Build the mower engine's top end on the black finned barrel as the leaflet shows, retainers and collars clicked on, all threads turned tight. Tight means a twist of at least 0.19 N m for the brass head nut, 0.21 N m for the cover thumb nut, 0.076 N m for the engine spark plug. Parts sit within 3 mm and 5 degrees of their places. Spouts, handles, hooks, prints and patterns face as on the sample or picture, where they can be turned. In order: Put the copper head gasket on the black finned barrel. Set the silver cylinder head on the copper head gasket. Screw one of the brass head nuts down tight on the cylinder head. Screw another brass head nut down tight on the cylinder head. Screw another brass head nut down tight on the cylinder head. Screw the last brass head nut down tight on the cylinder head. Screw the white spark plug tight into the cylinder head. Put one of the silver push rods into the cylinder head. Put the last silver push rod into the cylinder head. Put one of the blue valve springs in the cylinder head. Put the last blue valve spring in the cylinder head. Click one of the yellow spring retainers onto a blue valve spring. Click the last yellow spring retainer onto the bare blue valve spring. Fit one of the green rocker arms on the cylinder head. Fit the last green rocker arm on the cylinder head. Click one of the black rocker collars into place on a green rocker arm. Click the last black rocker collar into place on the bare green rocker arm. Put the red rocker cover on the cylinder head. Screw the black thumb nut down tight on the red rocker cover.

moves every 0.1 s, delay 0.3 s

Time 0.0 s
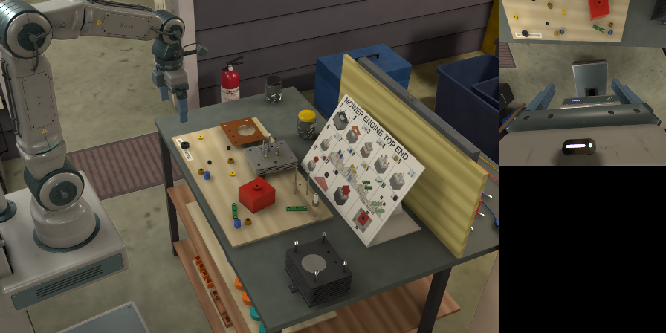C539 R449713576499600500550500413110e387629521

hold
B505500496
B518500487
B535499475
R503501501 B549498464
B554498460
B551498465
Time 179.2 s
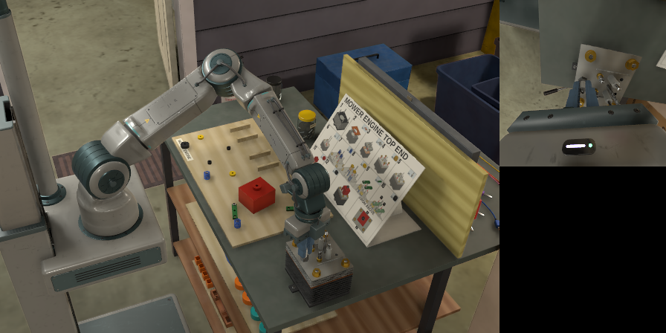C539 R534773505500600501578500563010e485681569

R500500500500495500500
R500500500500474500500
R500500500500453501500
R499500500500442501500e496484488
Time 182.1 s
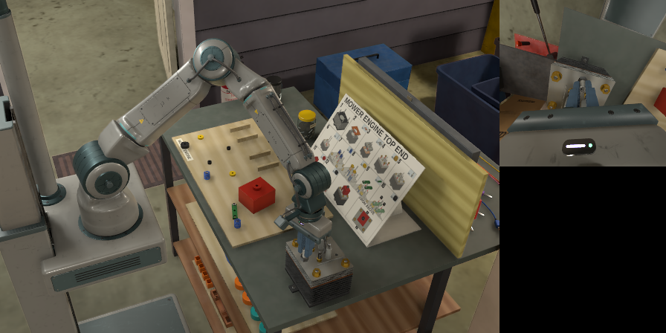C539 R534772505499600500431499572010e481667557

R500501500
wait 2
R499501500500525499500
R499501500500545499500
R500501500500538500500
R500501500500516500500
R500501500500504500500
hold
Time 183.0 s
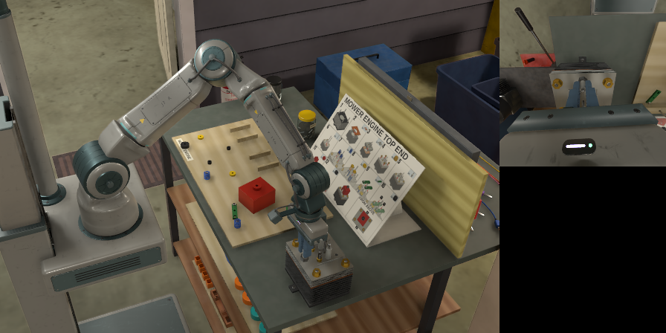C539 R534772505500600501462499592010e482669559

hold
R500501500500500500510
R500501500500500500508
hold
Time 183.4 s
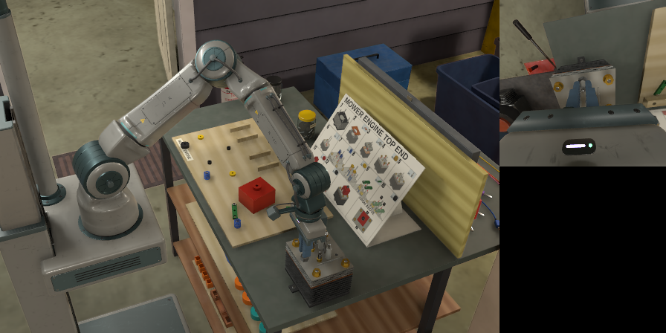C539 R534772505500600501468499595010e482670560

hold
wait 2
R500496500
R500491500
R500480502e492493505
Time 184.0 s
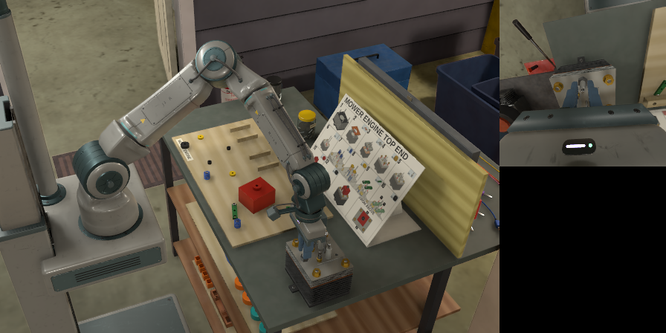C539 R534772505500600501468499595018e482670560

R501471508500498500500
R503473526500488500500
R505482544500476500508
R506492553500465500500
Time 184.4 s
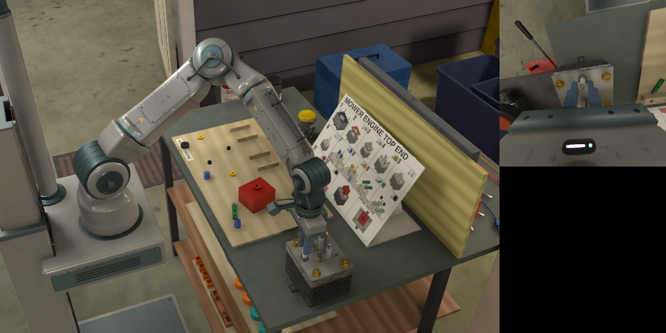C539 R534767505500600501468499595018e481669561

R506496553500460500500
R505498549500457501500
R505499548500456501500
R505500547500456500500e489495508
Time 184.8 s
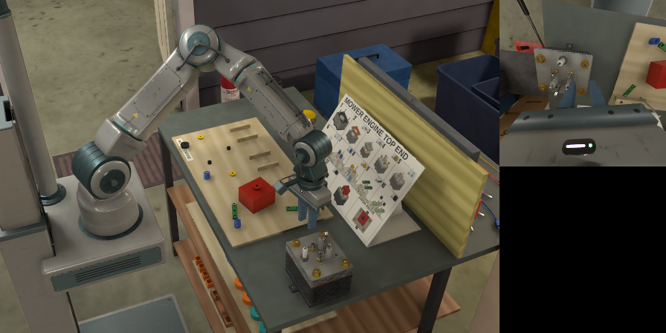C539 R536760522500600501436499577026e473663566

R505500546500456500500
R505502546500456500500
R506502546501456500500
R505503547501456500500
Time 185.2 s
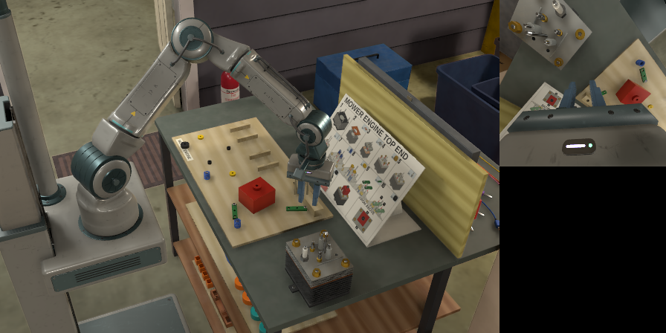C539 R538760541499600500404499527026e467660569

R505503548500456500500
R505505551500458500500
R506506552500461500500
R506508549501472500500
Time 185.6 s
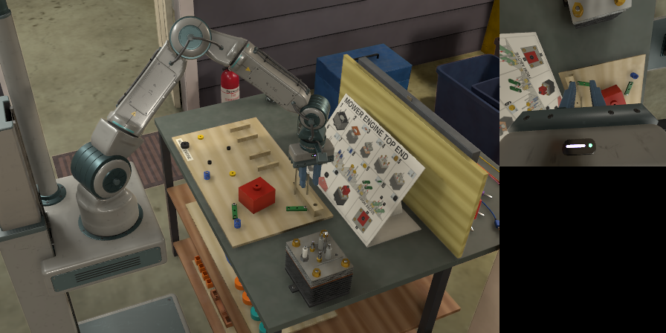C539 R540761563499600500409500458026e465659572

R505509543501484500500e503515516
R503509529
R501507516500499500500
R501503505500500500500
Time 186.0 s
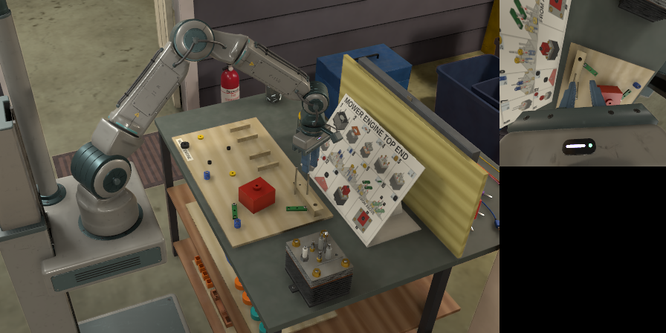C539 R542764580499600500432500427026e465662575

hold
hold
hold
R500508499500489500500
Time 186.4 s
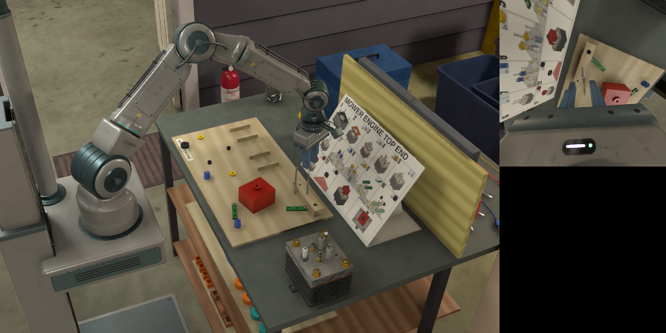C539 R543766586499600500434500425026e466666579

R500517500500479500500
R500524499500479500500
R500525500500487500500
R500520500500494500500
R500514500
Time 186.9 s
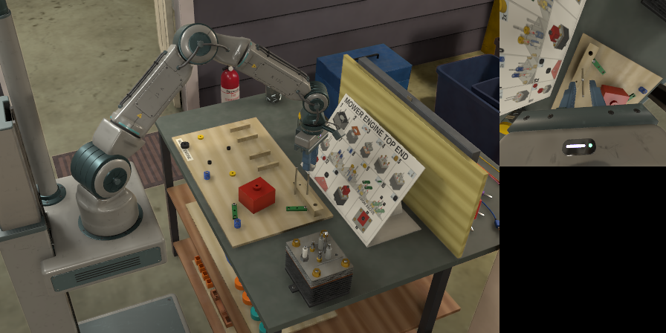C539 R543769586499600500445500416026e468667578

R500506500
R500502500
hold
hold
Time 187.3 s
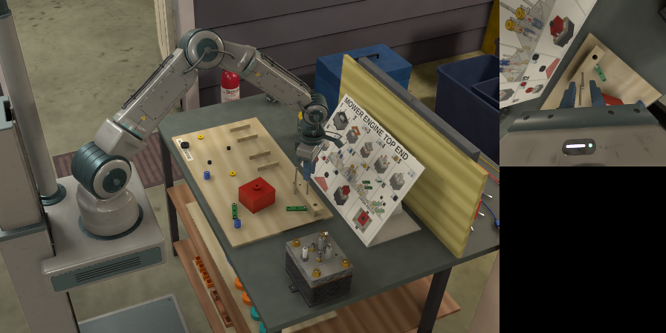C539 R543778586499600500456500410026e471670578

R500500500500500500474
hold
hold
hold
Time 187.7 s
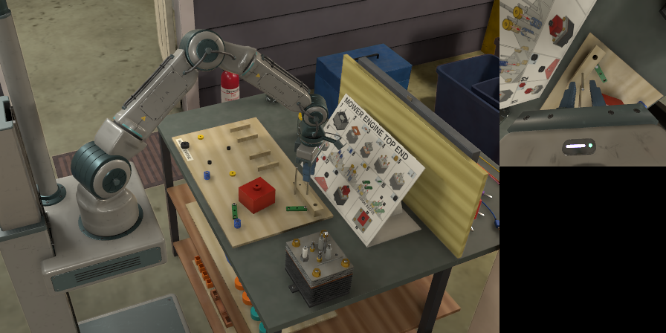C539 R543778586499600500456500410026e471670578

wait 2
R500496500
R500491500
R500478499
R500466495500499500500
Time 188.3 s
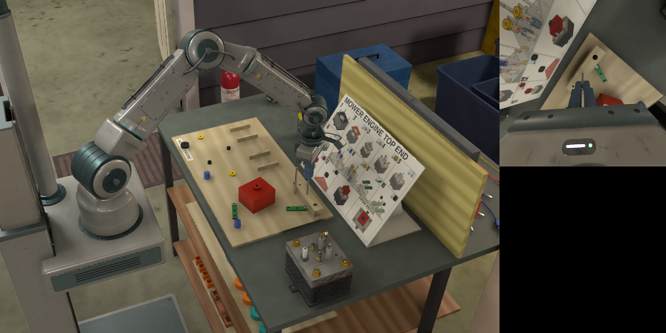C539 R543778586499600500456500410004e471670578

R502458480500493500500
R504458462500486500500
R506464448500480500500
R507471442500477501500
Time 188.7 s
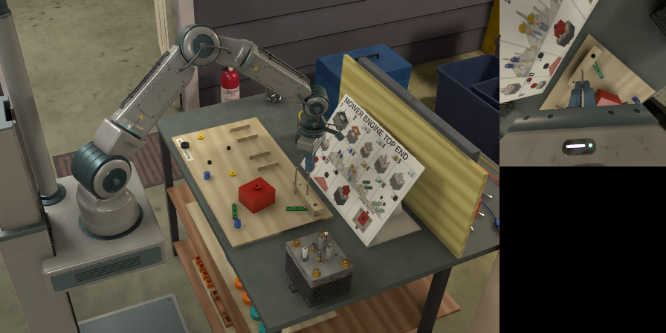C539 R543768585499600501457500410004e468666576

R507477440499475501500
R507481439500474500500e504488468
R506484438500473500500
R507488437500474500500
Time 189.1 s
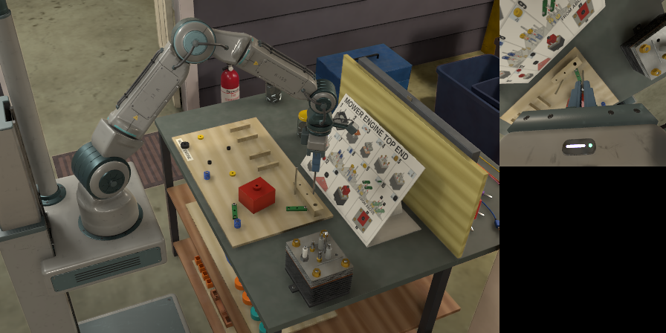C539 R546753561499600501488500401004e468655560

R508492436499475500500
R507496437499478500500
R506503444500484500500
R505510455500491500500
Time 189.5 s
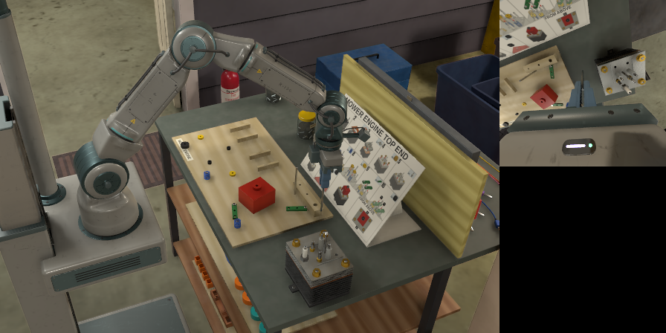C539 R548748540499600501520501402004e469653551

R504512472
R501510488
R500505498
hold
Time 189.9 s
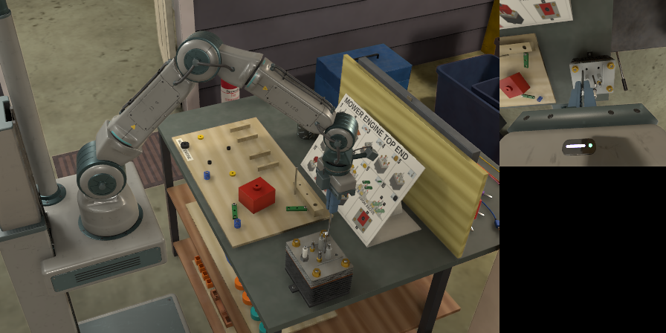C539 R551750519499600501539501408004e474654539

hold
R500500500
hold
R500502500
R500504500
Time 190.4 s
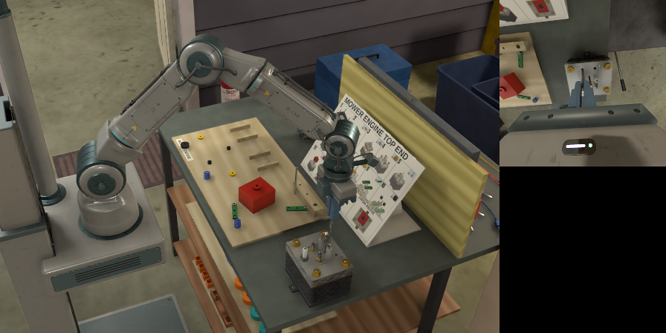C539 R551752517499600500539501408004e475655537

R500506500
R500506500
R500506501
R500506501
R500505500
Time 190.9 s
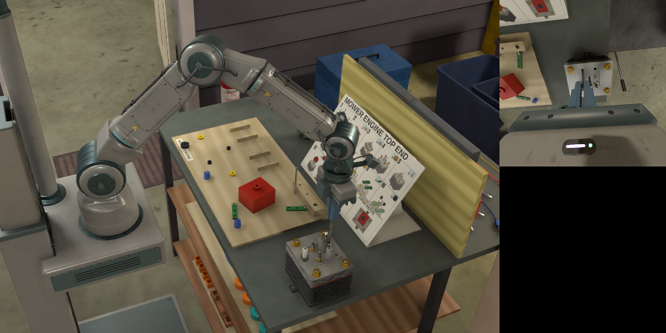C539 R551754517499600500539501408004e476655537

R500503500
hold
R500500500
hold
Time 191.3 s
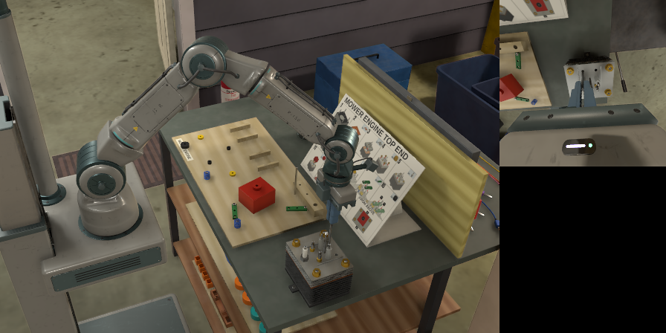C539 R551756517499600500539501408004e477656538

R500501500
R500510500
R500520500
R500529499
R500531500
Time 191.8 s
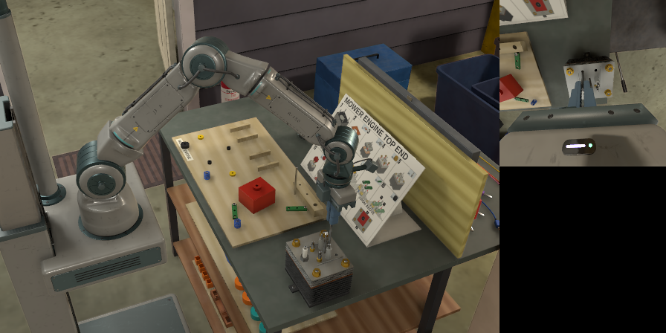C539 R551757518500600500539501408004e477657538

R499526500e510511502
R499519500e507509503
R500510500
hold
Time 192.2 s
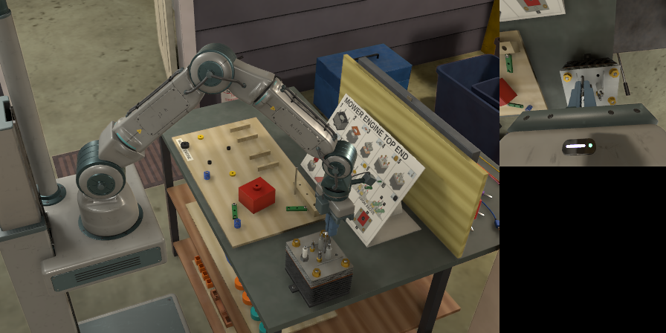C539 R551768517499600500539501408004e481660537

hold
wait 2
R500499500500499500510
R500499500500499500508
R500500500
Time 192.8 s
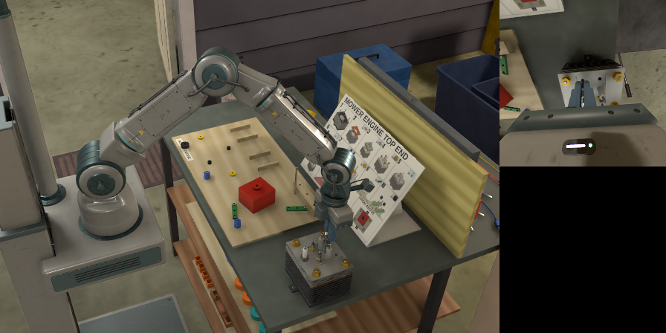C539 R551772517499600500539501408004e483663538

hold
hold
hold
hold
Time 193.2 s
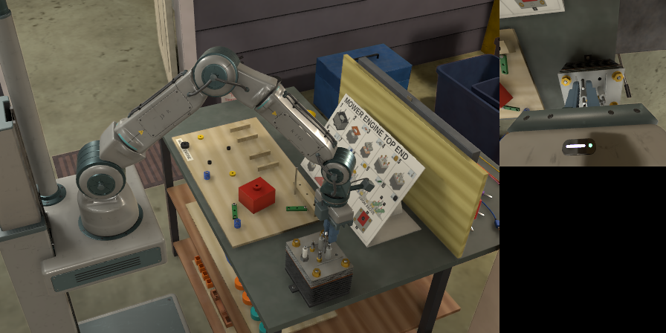C539 R551771517499600500540501408012e482663538

R500499500
R500496500
R500492501
R498483508
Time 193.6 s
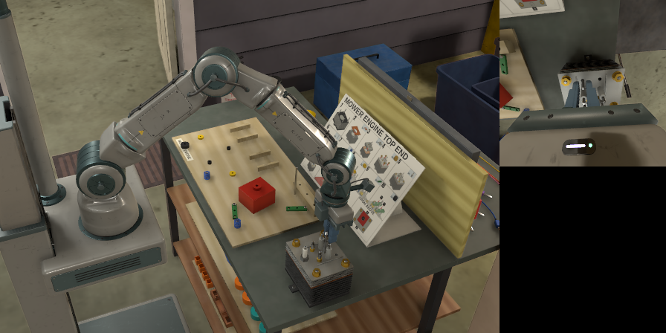C539 R551772517499600500540501408012e482663538

R496477518
R492478536
R488486551500501500514
R486493560
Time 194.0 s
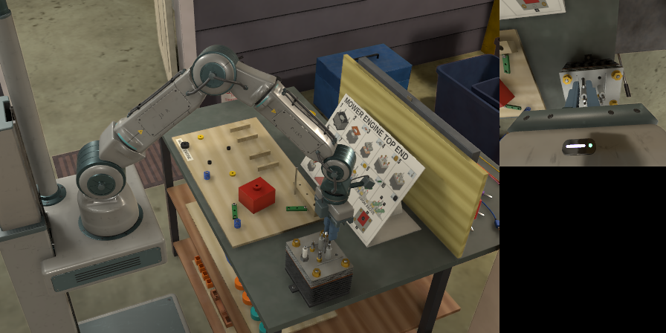C539 R551768518499600500540501408012e481661538

R486496562500500500500
R487498562
R487500562
R486501562e487500529
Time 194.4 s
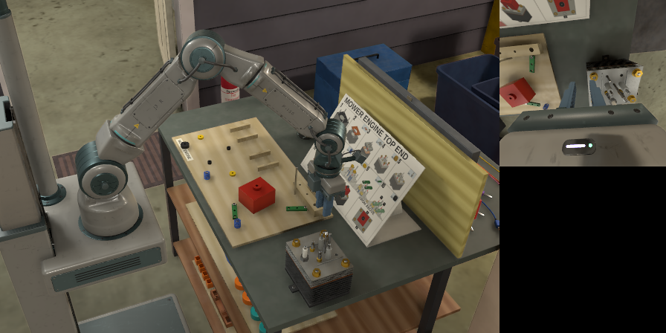C539 R546762539500600500539500408026e472655549

R486502562e488502529
R486503562e489504528
R487505560e491507526
R488507553e493508524
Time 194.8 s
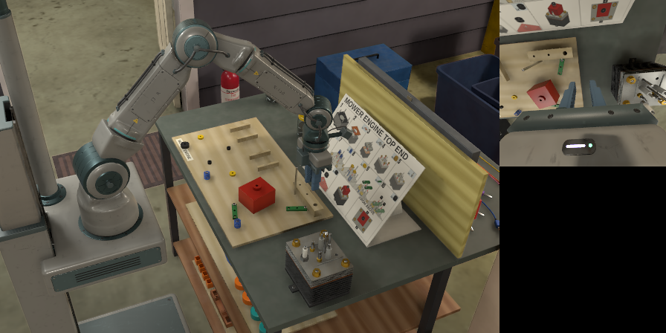C539 R541762561500600500539500408026e468654558

R490508544e495509521
R494507529501500500500
R497506515
hold
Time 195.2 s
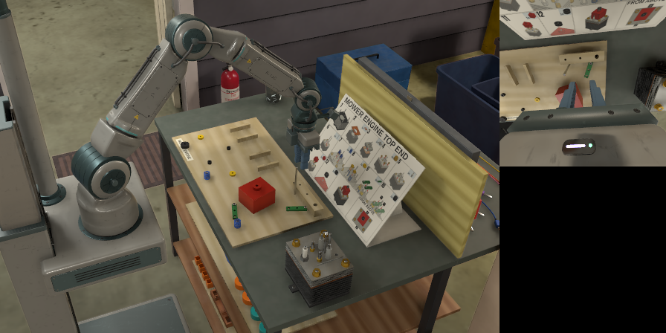C539 R535764585499600500539500408026e464657569

R500501501
hold
hold
hold
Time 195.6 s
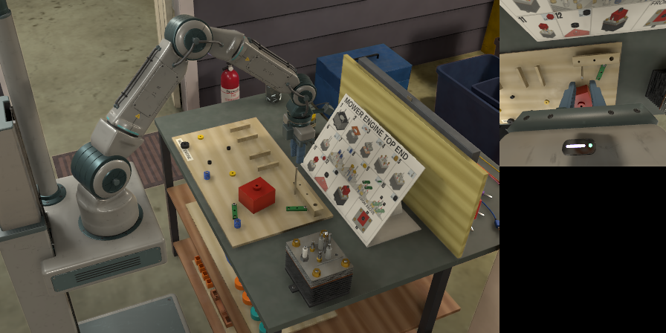C539 R534766593499600500539501408026e464659572

R500510500
R501520500
R501526500
R501523500
R500517500
R500512500
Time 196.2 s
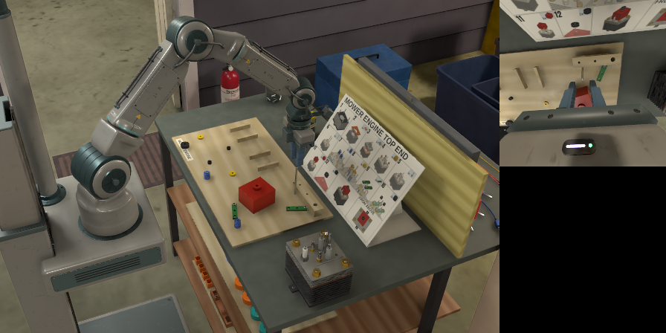C539 R534770593499600501539501408026e465661573

hold
R499502500
hold
hold
